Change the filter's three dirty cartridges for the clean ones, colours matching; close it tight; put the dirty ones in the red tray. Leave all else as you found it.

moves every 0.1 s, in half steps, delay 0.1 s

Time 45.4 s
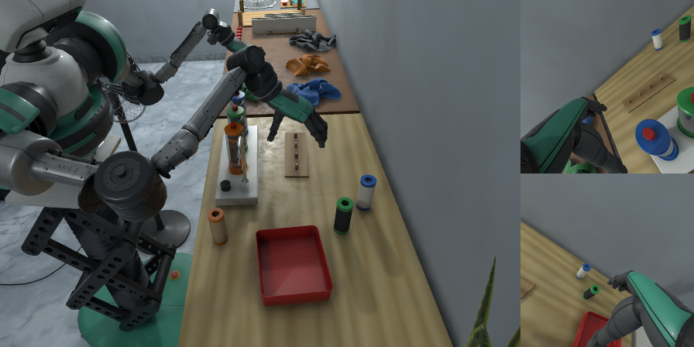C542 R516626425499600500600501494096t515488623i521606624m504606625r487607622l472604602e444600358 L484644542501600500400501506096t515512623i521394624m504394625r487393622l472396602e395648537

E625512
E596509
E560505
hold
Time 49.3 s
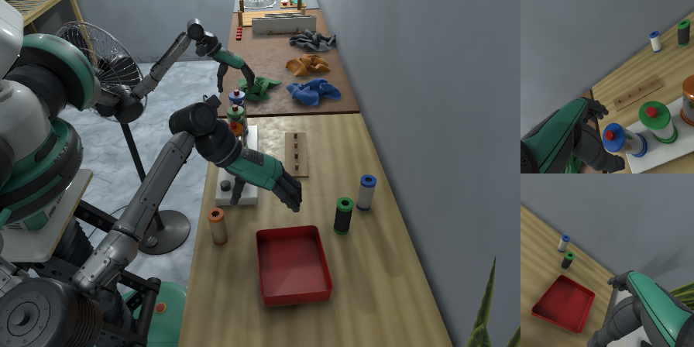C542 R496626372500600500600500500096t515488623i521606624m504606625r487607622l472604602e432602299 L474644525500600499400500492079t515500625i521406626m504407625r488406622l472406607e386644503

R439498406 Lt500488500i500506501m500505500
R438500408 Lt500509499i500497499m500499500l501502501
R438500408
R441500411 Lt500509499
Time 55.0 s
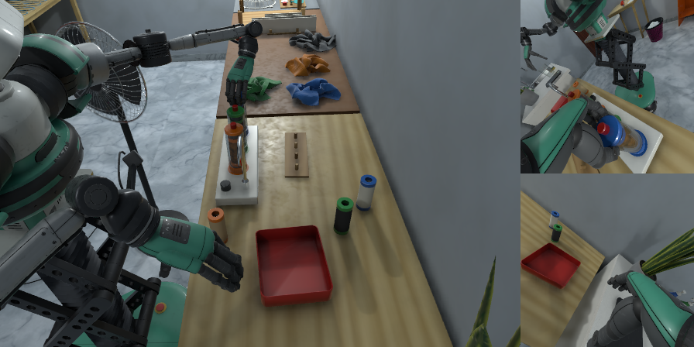C542 R471626335499600500600501500096t515488623i521606624m504606625r487607622l472604602e391595271 L475655527500600500543500590048t514483624i521419625m503420625r488424622l473423610e417603510

Lt505459486i499526495m501515497
Lt504467490i499522496m501512497
L500500500500498500500t503475494i499517497m501510498e501488503
L500500500500484500500t502484498i499513499m500508499e488492510
L498500499500468500500t501492499i499508499m500505499
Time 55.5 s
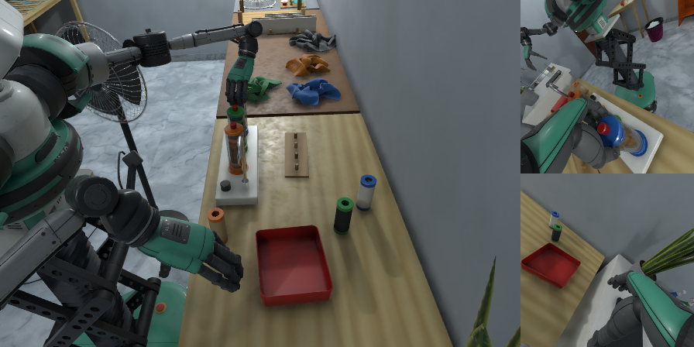C542 R471626335499600500600501500096t515488623i521606624m504606625r487607622l472604602e391595271 L475655527500600500543500590050t515484624i521419625m504420625r488427622l472425610e417602510

L500500500500460500500t503493499i499507499
L502500501500458500500t506489499i499507499
L499500502500458500500t509481498i498511499m500506499
L497500501500458500500t510470493i498518497m500508498
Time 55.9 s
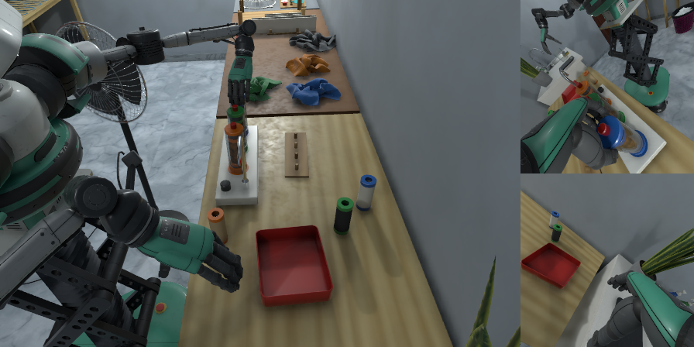C542 R471626334499600500600501500096t515488623i521606624m504606625r487607622l472604602e391595271 L476654526500600500519500598050t510486624i522420625m504422625r488427622l472425610e411602514

L495500502500458500500t512460488i498523495m500511497
L495500502500454500500t513461489i498522496m500510498
L496500500500436500500t515465491i498521496
L494500499500414500500t516469493i499518497m500508498
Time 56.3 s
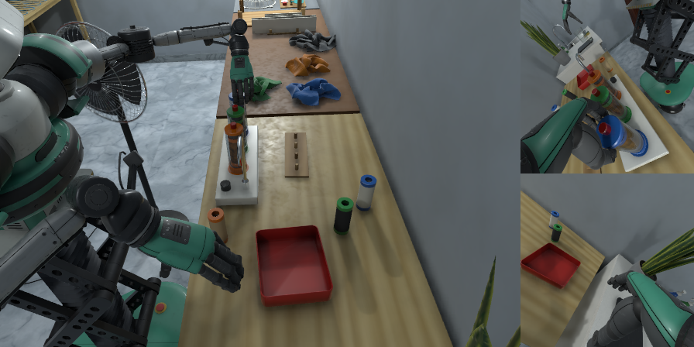C542 R471626335499600500600501500096t515488623i521606624m504606625r487607622l472604602e391595271 L476654527500600500489500599047t508484623i521420625m504423625r488427622l472425610e402602519

L494502499500400500500t515475495i499515498m500506499
L493502496500394500500t511481497i500511499m500503499
L492502494500396500500t509485498i500509499m501501500
L492504489500402500500t506488499i500508499e426456506
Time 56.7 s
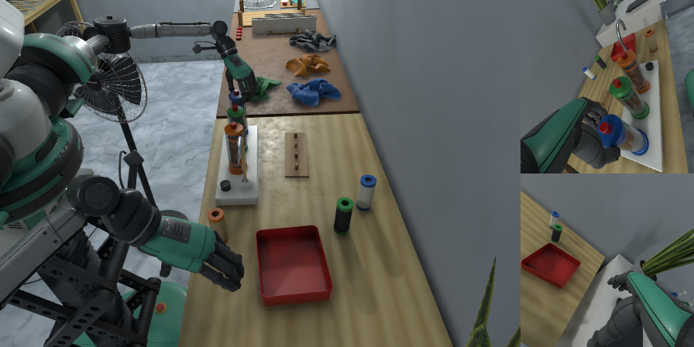C542 R471626335499600500600501500096t515488623i521606624m504606625r487607622l472604602e391595271 L476654528500600500429499570048t515485624i520420625m503424625r488427622l472425610e382595525

L495504488500410500500t506486498i500511499e446470501
L496504489500418500500t506478496i500515498m501504499
L499504488500422500500t507468492i500520497m500507498
L499504488500424500500t508464490i500522496m500508498
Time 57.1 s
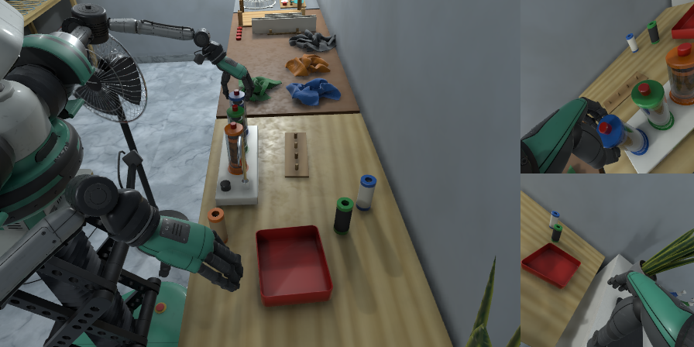C542 R471626335499600500600501500096t515488623i521606624m504606625r487607622l472604602e391595271 L475654528500600500401500511049t515486624i520419625m504423625r488427622l472425610e370588526

L502504487500424500500m501509498r500501500l500501500
L503502488502420501500t508466491
L505502489502410501500t508468492i501521497m501508499
L509502491503398499500t508472494i501518498m501507499
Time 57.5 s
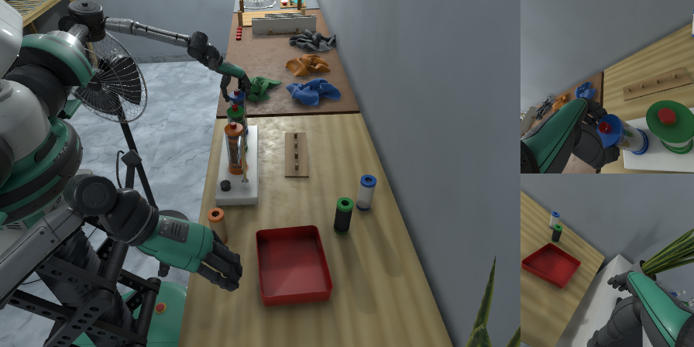C542 R470626335499600500600501500096t515488623i521606624m504606625r487607622l472604602e391595271 L474654528499600500410499456048t514484624i519419625m503423625r488428622l472426610e370586525

L511502492503392499500t508476495i500515498m500506499
L510502494503392499500t503480497i501513499m501505499
L512502495502392501500t502484498i501511499m501504499
L512502497502396501500t503486498i501509499m501503499e595554473
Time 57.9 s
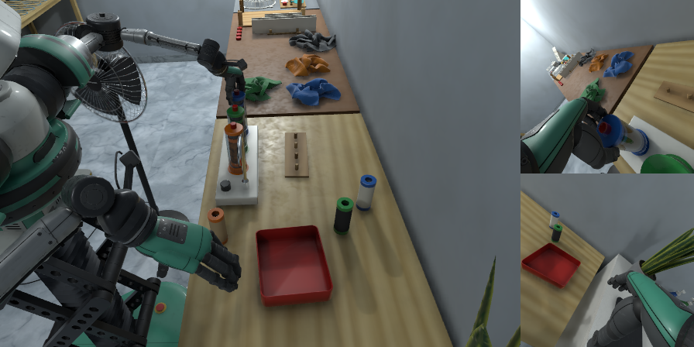C542 R470626334500600500600500500096t515488623i521606624m504606625r487607622l472604602e391595271 L474654527500600500465500406049t513485624i520420625m503424625r488428622l472426610e383596525

L511502496502412501500t507487499i500508499
L510500498503426499500t511482498i500510499m500505499
L509502500502434501500t511479497i500512499m500506499e557516474
L508502502502454501500t505491500i500506500m500503500e542498483
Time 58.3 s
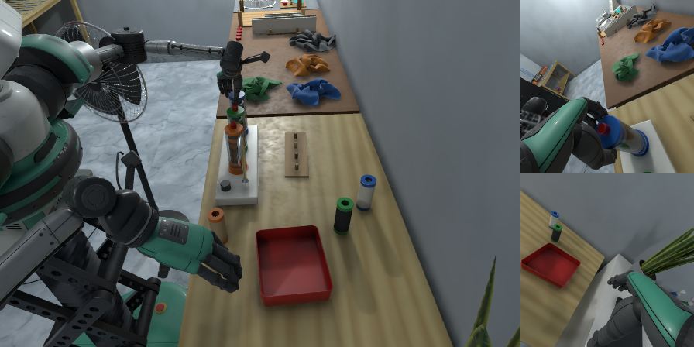C542 R470626334500600500600500500096t515488623i521606624m504606625r487607622l472604602e391595271 L474654527500600500530500404049t508485624i521420625m504422625r488428622l472426610e399605520

L510500503502478501500t499501500i500501500m501500500e522492491
Lt499502500i500499500m501499500r500499500l500499500
Lt500502500i500499500m501498500r500498500l500498500
Lt501502500i500498500m500498500r500497500l500496500
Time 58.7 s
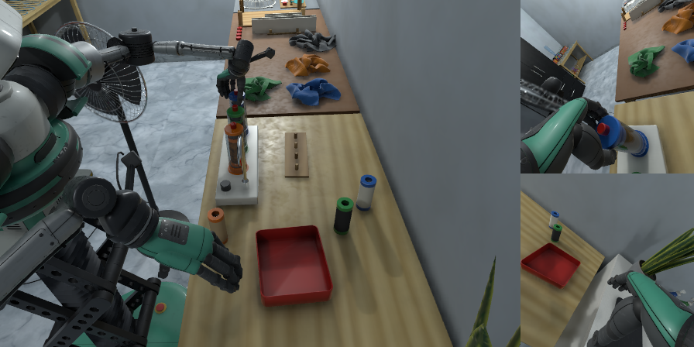C542 R471626334499600500600501500096t515488623i521606624m504606625r487607622l472604602e391595271 L475654527500600500549500413052t506487624i520418626m504421626r488428622l472426610e404604518

Lt501504500i500496500m500497500r500495500l500495500
Lt504509500i500492500m500491499r500486500l500486499
Lt506507501i501494500m500491499r500486500
Lt506504501i501498500m500495500l500491499
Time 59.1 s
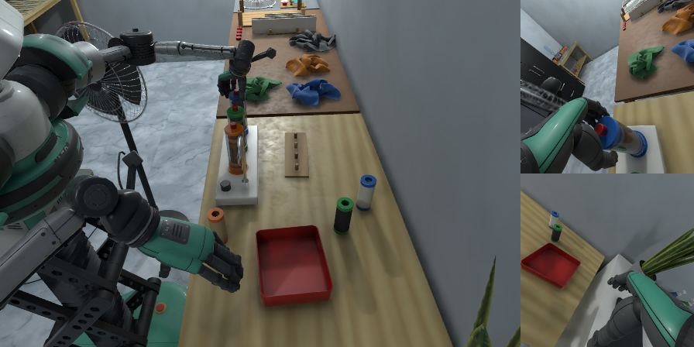C542 R471626334499600500600501500096t515488623i521606624m504606625r487607622l472604602e391595271 L475654527500600500549500413062t508492624i520414626m504416626r488421622l472419610e404604518

L500500500500502500500t504500500
L498500499500514500500t502499500m500501500
L498500499500534500500
L498500499498568499500t501500500
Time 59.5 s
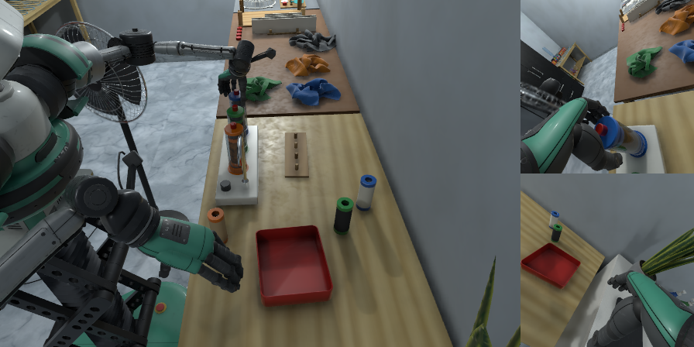C542 R471626334499600500600501500096t515488623i521606624m504606625r487607622l472604602e391595271 L475654527500600500546500411069t514495624i521412626m504411626r488411622l472410609e403604518

L499500502498596499500
L497500501498608499500
L498500499498610499500
L498500499497612501500
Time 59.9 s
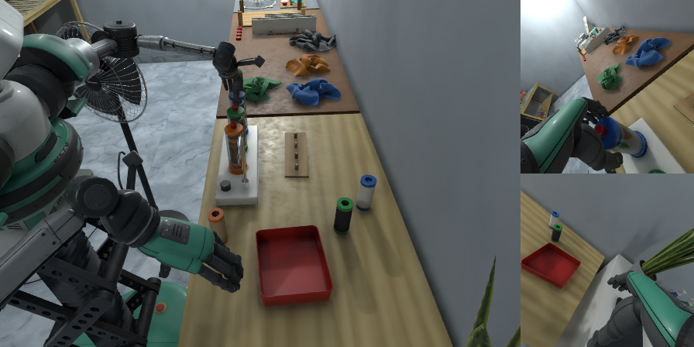C542 R471626334499600500600501500096t515488623i521606624m504606625r487607622l472604602e391595271 L475655527500600500486500401068t515495624i521412626m504411625r488411622l472410609e389599524

L498500499499610502500
L498498499498606499500
L498500499496602498500
L500498500496592498500
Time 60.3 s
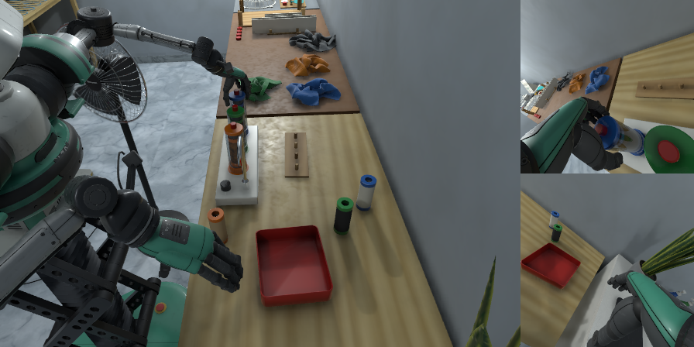C542 R471626334499600500600501500096t515488623i521606624m504606625r487607622l472604602e391595271 L475655526499600500414499449068t515495624i521412626m504411625r488411622l472410609e371588526

L501498503499582497500
L501498503499576497500
L501500503498576499500
L502498501498578499500
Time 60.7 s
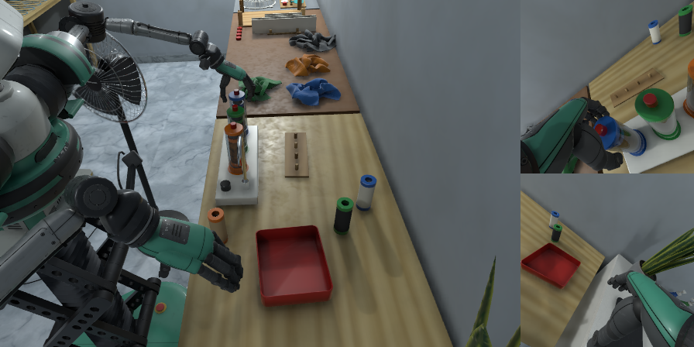C542 R471626334499600500600501500096t515488623i521606624m504606625r487607622l472604602e391595271 L475655526499600501400499500068t515495624i521412626m504411625r488411622l472410609e369587525

L502498501498584499500
L502498501498594499500
L503498499498604499500
L501498498498608499500
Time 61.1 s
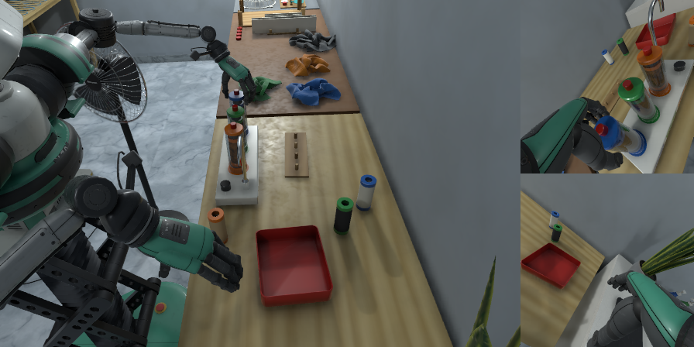C542 R471626334499600500600501500096t515488623i521606624m504606625r487607622l472604602e391595271 L475654527500600500418499557068t515495624i521412626m504411625r488411622l472410609e377592526

L500500500500610500500t500496500i500503500m500504500r500504500l500506501e612536475
L500500500499612502500t500495500i500508500m500505500r500505500l500507501
L502496501502612501500t500495500i500504500m500505500r500505500l500506500
L500500500501612503500t500495500i500504500m500505500r500505500l500503500
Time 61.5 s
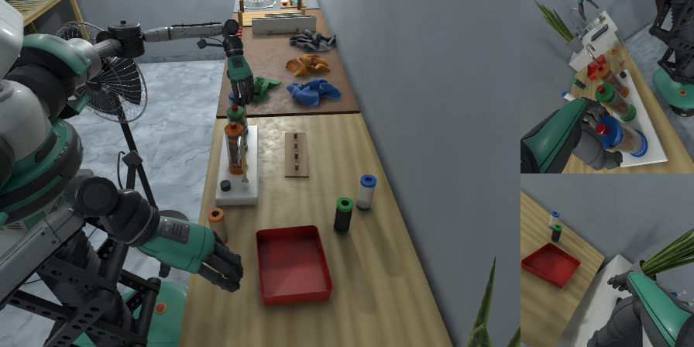C542 R471626335499600500600501500096t515488623i521606624m504606625r487607622l472604602e391595271 L475654527501600499484501599063t515492624i521415626m504414625r488414622l472415609e399600520

L500498500501598503500t500495500i500503500m500505500r500504500
L501496498501556503500t500491500i500505500m500502500r500503500l500501500
L497498501504520502500t502472495i499515498m500506499r500504500l500503500
Lt503456487i499524495m501510498
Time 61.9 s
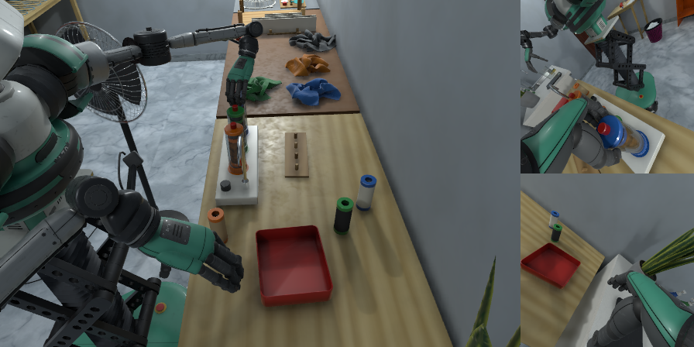C542 R471626334499600500600501500096t515488623i521606624m504606625r487607622l472604602e391595271 L476654526501600499546501589054t515488624i521418626m504420625r488419622l472418609e418601509

Lt506446478i499531492m501514497r500503500l500502500
Lt507445476i499533491m501514496
L498500499502486501500i499535490m501517496r500503500l500503500
L498500499502444501500t507452481i499531493m501515497r500505500l500505500e454498535
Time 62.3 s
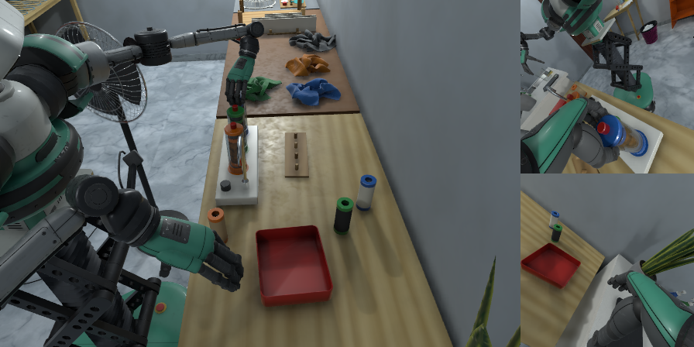C542 R471626335499600500600501500096t515488623i521606624m504606625r487607622l472604602e391595271 L475654527500600499548500588049t513484624i521419626m504421625r488423622l472421609e418601509

L496502498502406501500t506459486i499526494m500512497
L496502500502388501500t505467491i499522496m500510498
L496504498500384500500t505474495i499517498m500507499
L497504496501384498500t505483498i500512499m501504500
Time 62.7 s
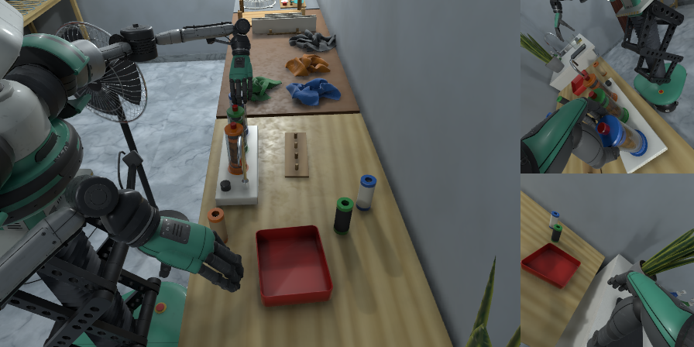C542 R471626335499600500600501500096t515488623i521606624m504606625r487607622l472604602e391595271 L475654527500600500483500599049t513485624i521419625m503422625r488427622l472425609e396600521

L497504496500384500500t504488498i499509499m501503500
L497504496500386500500t504490499i499508499m500502500
L497506496500392500500t504487498i499509499
L497504496500404500500t505477496i500513498m500504499e436472504
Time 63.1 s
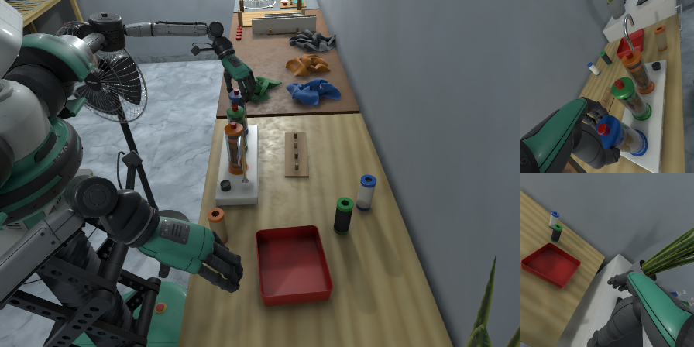C542 R471626334499600500600501500096t515488623i521606624m504606625r487607622l472604602e391595271 L475654527499600500422499563051t514487624i521420625m504422625r488428622l472425609e379593525

L497504496500414500500t506465491i500519497m501508498
L498504495501418498500t507454485i499526494m501511497
L499504493503420499500t507455485
L502504492502422501500t507458487i499526495
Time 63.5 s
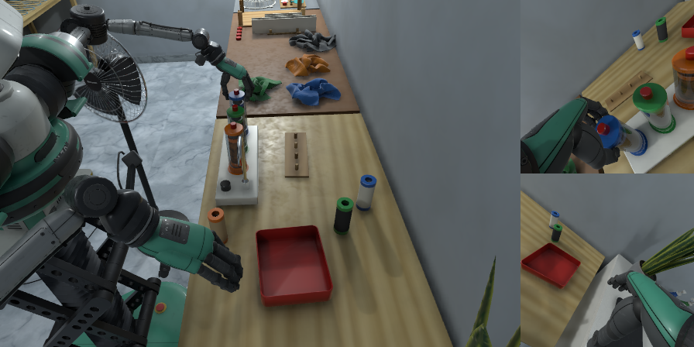C542 R471626335499600500600501500096t515488623i521606624m504606625r487607622l472604602e391595271 L475654527500600500400500503049t514485624i521420625m504422625r488428622l472425609e369588526

L503504495500416500500t507462489i499523496m501510498
L504504495501404498500t507467492i499521497m501509499
L504504495503394499500t507474495i499517498m501507499
L506504496503388499500t506480497i500513499m500505499
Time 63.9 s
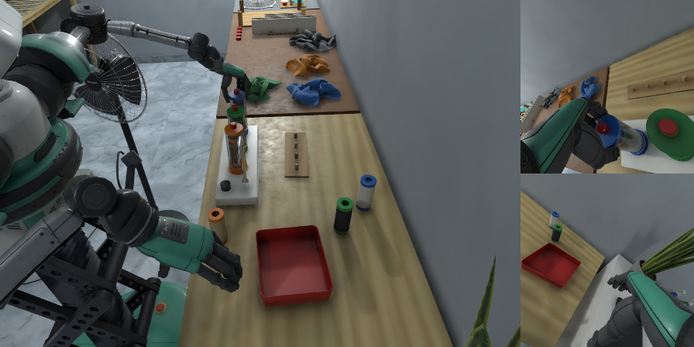C542 R471626334499600500600501500096t515488623i521606624m504606625r487607622l472604602e391595271 L474654527500600500417499444049t514485624i521419625m503422625r488428622l472425609e371589526

L506504496503386499500t505484498i500512499m500504499
L508502497503386499500
L507502499502386501500t505478496i499514498m501504499
L507502499501386498500t506468493i499518497m501507499e597540465
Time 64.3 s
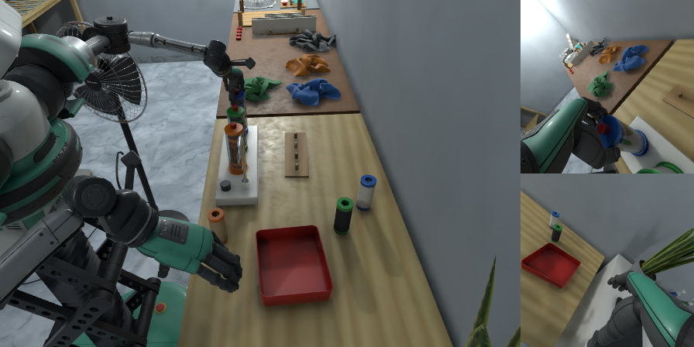C542 R471626334499600500600501500096t515488623i521606624m504606625r487607622l472604602e391595271 L474654527500600500494500400051t514487624i521420626m503422625r488428622l472425609e393601522

L507502499503398499500t505477496i500513498m501505499
L506502501503438499500t501495500i500503500m500501500e552512476
L505502503502476501500t501502500i500499500m500499500r500499500l500499500
Lt501503500i500499500r500498500l500498500
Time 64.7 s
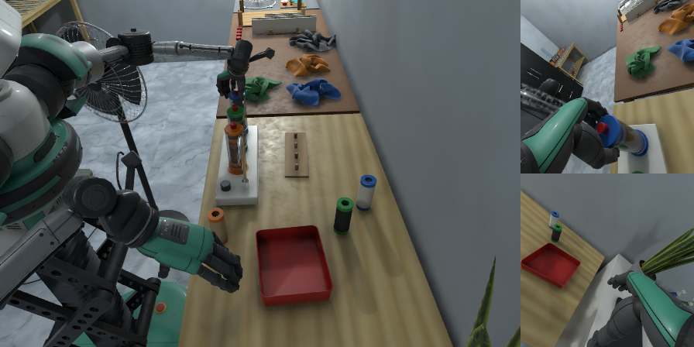C542 R471626334499600500600501500096t515488623i521606624m504606625r487607622l472604602e391595271 L475654526500600499550500413052t512486624i521419625m503421625r488428622l472425609e404604518

L504502502t502503500i500499500m500499500r500497500l500497500
Lt501503500i500498500m500498500r500497500l500497500
L502500501501500498500t501507500i500494500m500493500r500491500l500491500
Li500494500m501491500r500486500l500487499
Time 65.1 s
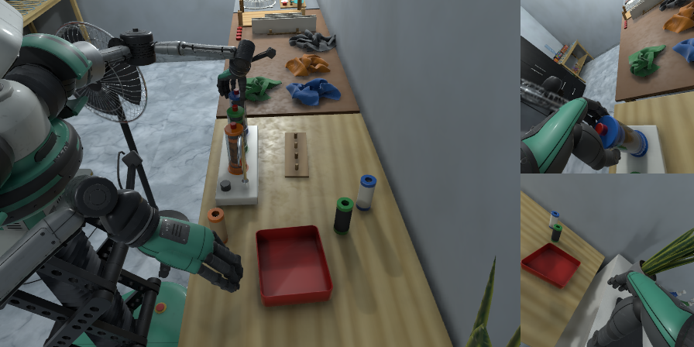C542 R471626334499600500600501500096t515488623i521606624m504606625r487607622l472604602e391595271 L475654527499600500550500414056t514489624i521417625m503419625r488425622l472423609e404604517

Lt501504500i500496500m501493500
L500500500500528500500i500499500m501498500
L500500500500574500500
L498500499498604499500
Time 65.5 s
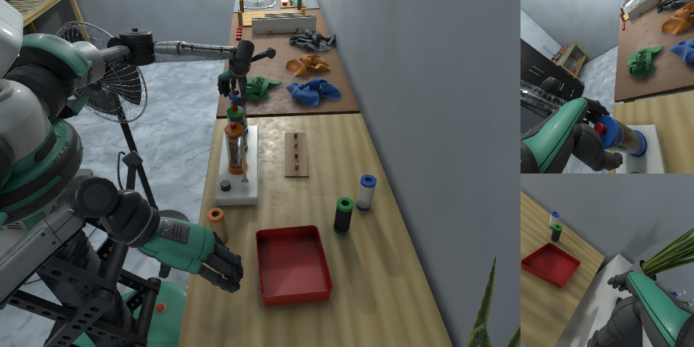C542 R471626334499600500600501500096t515488623i521606624m504606625r487607622l472604602e391595271 L475654527500600500544500410069t514495624i521411626m504410625r488411622l472410608e403604518

L496500500498612499500
L496500498500614500500
L499500497500614500500
L499500497497612501500
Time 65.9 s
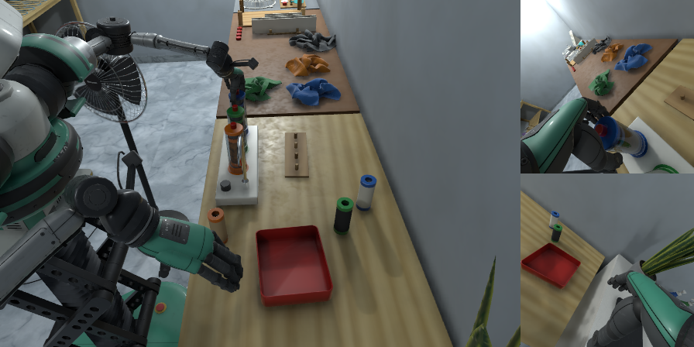C542 R471626334499600500600501500096t515488623i521606624m504606625r487607622l472604602e391595271 L475655527500600501458500409069t515495624i521412626m504411626r488411622l472410608e380594525

L498500499497608501500e429464503
L499500502496600498500
L499498502496590498500
L501498503498582499500
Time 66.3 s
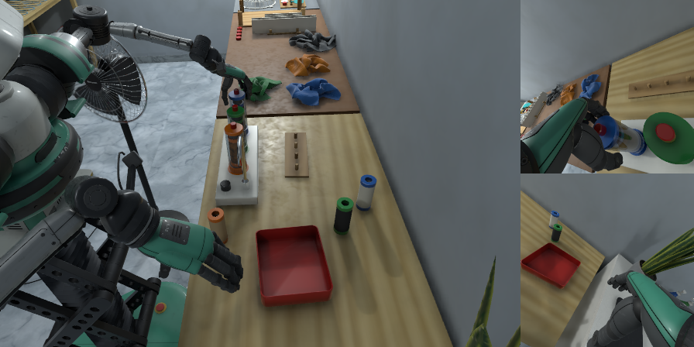C542 R471626334499600500600501500096t515488623i521606624m504606625r487607622l472604602e391595271 L475655526499600500410499456069t515495624i521412626m504411626r488411622l472410608e371589526

L502498501498578499500
L502498501496578498500
L502498501496578498500
L502498501499586497500
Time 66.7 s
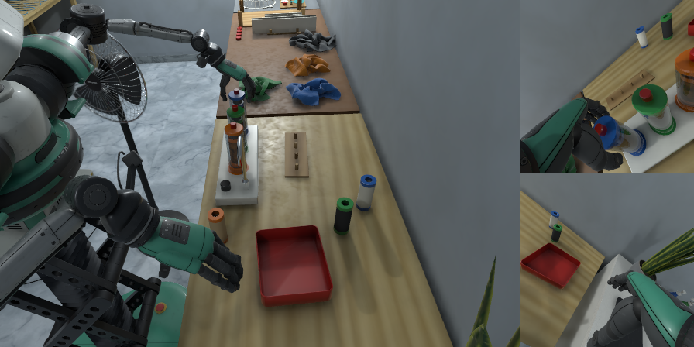C542 R471626334499600500600501500096t515488623i521606624m504606625r487607622l472604602e391595271 L475655527499600500402499520069t515495624i521412626m504411626r488411622l472410608e372590526

L500500500498596499500
L501498498498604499500
L503498499498610499500
L502498501500614500500t500494500i500504500m500505500r500505500l500508501e614534471
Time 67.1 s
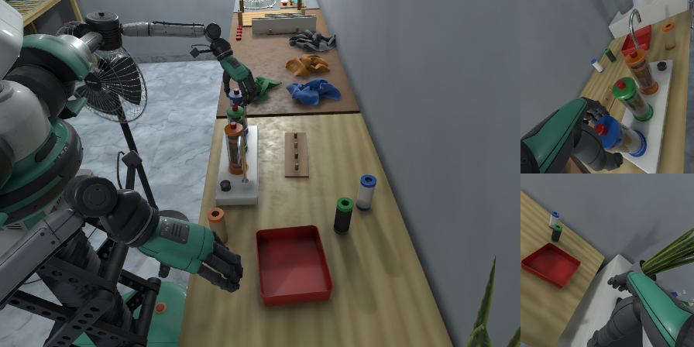C542 R471626334499600500600501500096t515488623i521606624m504606625r487607622l472604602e391595271 L475654527500600500430500572069t515495624i521412626m504411626r488411622l472410608e382595525

L500500500500614500500
L500498500502614501500t500494500i500504500m500505500r500505500
L500500500501614503500t500495500i500505500m500505500r500505500
L501496498501594503500m500505500
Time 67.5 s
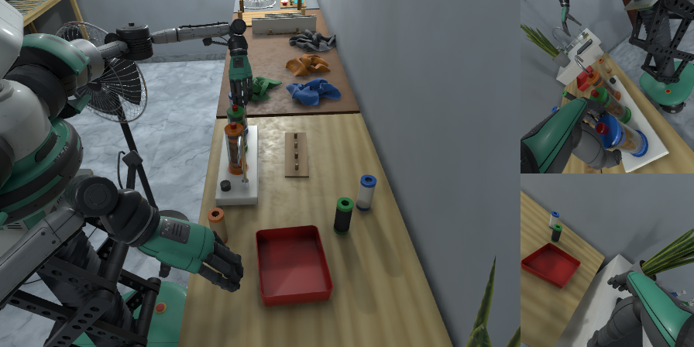C542 R471626335499600500600501500096t515488623i521606624m504606625r487607622l472604602e391595271 L475655527501600500506500600059t515490624i521415626m504416626r488416622l472417609e406601517

L499496497501550503500t501500500i500501500m500501500r500503500
Lt501485498i500507499m500503499r500504500l500503500
Lt502468493i500515498m500507498
Lt505451483i499525495m500513497
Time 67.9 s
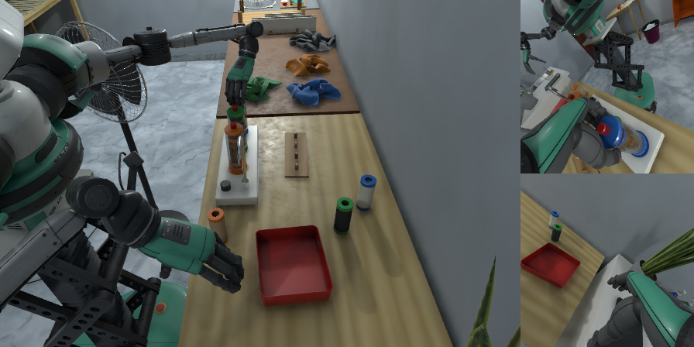C542 R471626334499600500600501500096t515488623i521606624m504606625r487607622l472604602e391595271 L475654526501600499547501588053t515487624i521419625m504420625r488420622l472418609e418601509

Lt507443474i499532492m501515496
L498500499502480501500t507446476i499531492
L498502499502436501500t507448478i500533492m501517496r500504500l500504500e442500541
L496502498502400501500t506454483i499528494m500515497
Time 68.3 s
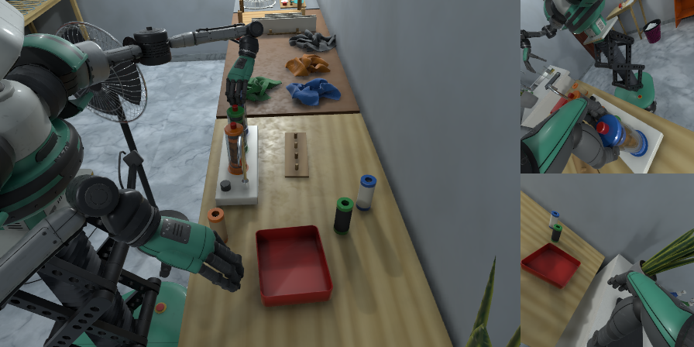C542 R471626335499600500600501500096t515488623i521606624m504606625r487607622l472604602e391595271 L475654527500600499542500591048t514483624i521419625m504421625r488422622l472420609e417601510

L496502498502386501500t505461488i499523496m500513498
L497504496500384500500t506468492i498519497m500510498
L499504497501384498500t506477496i499514499m500508499
L500504496500386500500t505485498i499509499m500505499
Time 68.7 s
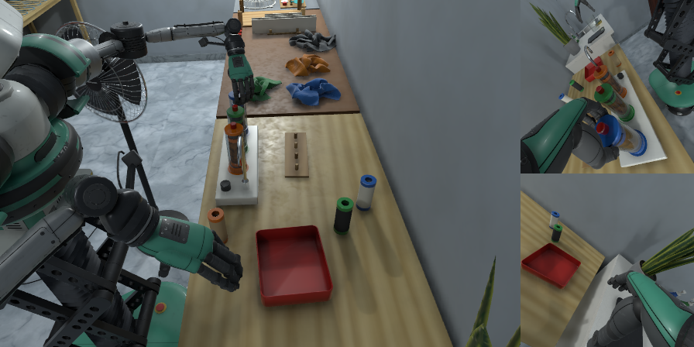C542 R471626335499600500600501500096t515488623i521606624m504606625r487607622l472604602e391595271 L475654527500600500468500595049t513484624i521419625m504421625r488426622l472424609e395599522

L498506495500390500500t504489499i500507500m500504500
L497506496500396500500m500503500
L497506496502408501500t504482497i500509499m500504499e441474502
L500506496502416501500t504471494i499515498m500507499
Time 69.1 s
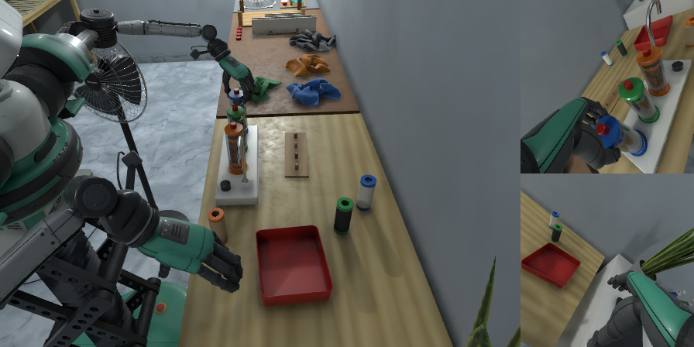C542 R471626334499600500600501500096t515488623i521606624m504606625r487607622l472604602e391595271 L475654527499600500410499544051t514486624i521420625m504421625r488426622l472424609e374591526

L500506496501420498500t506458487i499523495m501511497
L500506496501422498500t506455485i499524495m501512497
L503506495500422500500t506457486r500501500
L503504495500414500500t506460488i499523496m501512498
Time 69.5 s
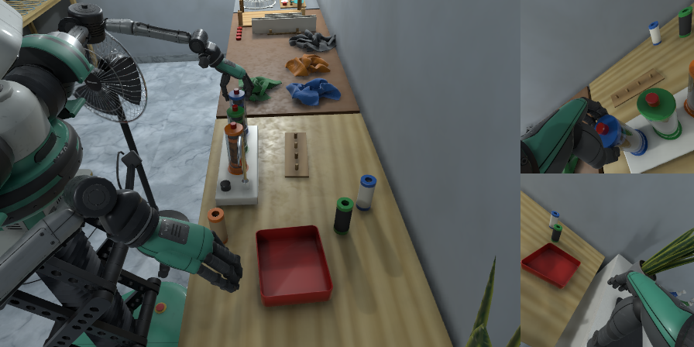C542 R471626334499600500600501500096t515488623i521606624m504606625r487607622l472604602e391595271 L475654527500600500401500487049t514485624i521420625m504421625r488426622l472424609e368588525

L504504497502402501500t506464490i499520497m501511498
L504504497503394499500t506471494i500517498m500509499
L505504498503388499500t505478496i500513499m500507499
L505504498503386499500t505482497i500511499m500506499
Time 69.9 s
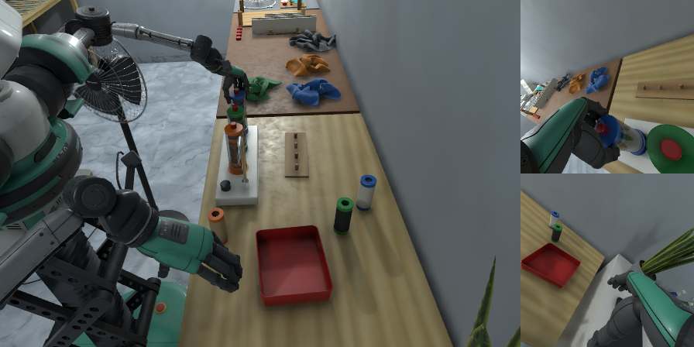C542 R470626334499600500600501500096t515488623i521606624m504606625r487607622l472604602e391595271 L474654527499600500432499427049t514485624i521419625m504421625r488427622l472424609e375591526

L507504499503386499500t505484498i499510499m501505499
L507504499503386499500t505482498i499511499e601544471
L504502500502384501500t505473495i499515498m501507499
L504502500502402501500t503482497i500510499m500505499e584520465
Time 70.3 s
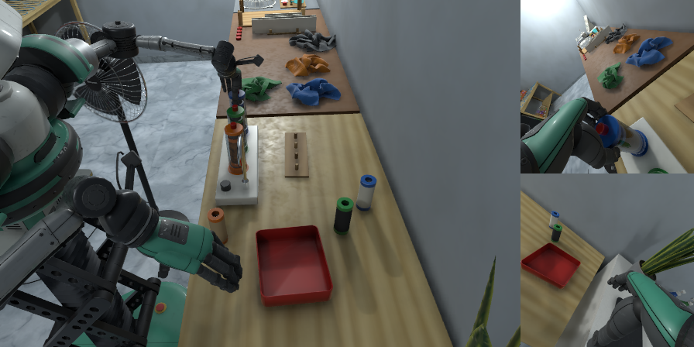C542 R471626334500600500600500500096t515488623i521606624m504606625r487607622l472604602e391595271 L474654527500600499517499402050t514486624i520419626m504421625r488427622l472424609e399602520

L504504500502444501500t501497500i500502500m500501500
L504502502503480499500t500502500i500499500m500499500r500499500l500499500
Lt501503500i500499500m500499500r500498500l500498500
Lt501502500i500498500m500498500r500497500l500497500
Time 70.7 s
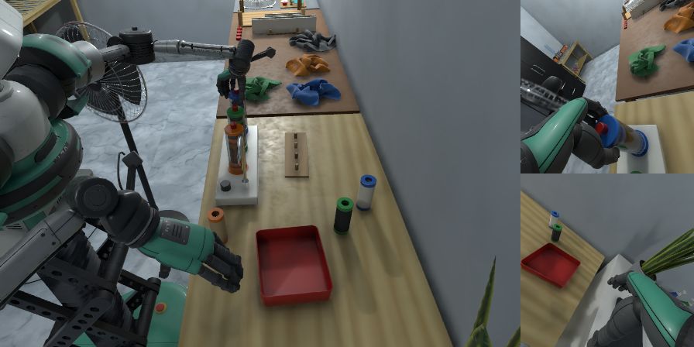C542 R471626334499600500600501500096t515488623i521606624m504606625r487607622l472604602e391595271 L475654526500600500551500414052t513487624i521418626m503420626r488427622l472424609e404603518

Lt501502500i500498500m500498500r500497500l500497500
Lt501507500i500493500m500493500r500490500l500490500
Lt501507500m501493500r500487500l501490500
L500500500t501505500i500497500
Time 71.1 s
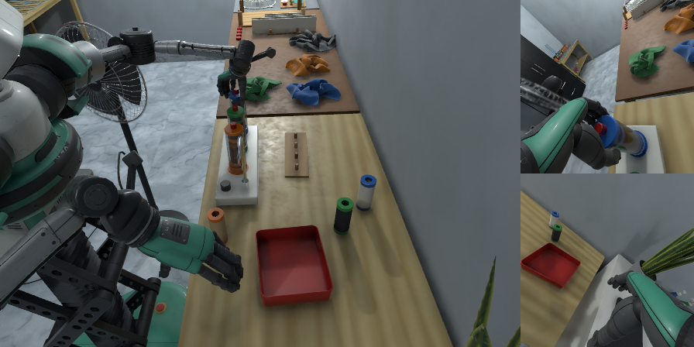C542 R471626334499600500600501500096t515488623i521606624m504606625r487607622l472604602e391595271 L475654527500600500551500414063t514492624i521413626m503415626r488419622l472416610e404604518

hold
L500500500500516500500l500498499
L500500500500558500500
L499500502498596499500
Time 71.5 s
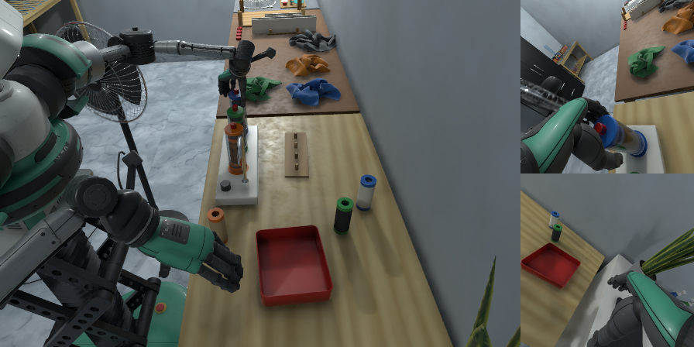C542 R471626334499600500600501500096t515488623i521606624m504606625r487607622l472604602e391595271 L475654527500600500547500412068t515495624i521412626m504412626r488412622l473411609e404603518

L497500501497612501500l500499500
L496498498499614502500
L498500499500614500500
L498500499498612499500
